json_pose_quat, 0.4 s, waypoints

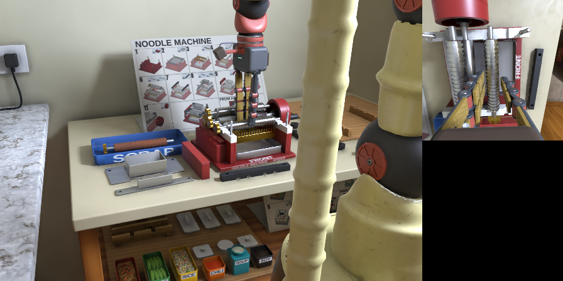R 510 32 109, -1 0 -100, -100 -8 1, 30. Camera -359 430 432, 87 -30 -38, -32 -95 0
{"arm": {"position": [0.510, 0.032, 0.109], "rotation": [0.006, 0.735, -0.678, -0.003], "gripper": 0.030}}

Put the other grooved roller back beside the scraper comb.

{"arm": {"position": [0.540, 0.035, 0.155]}}
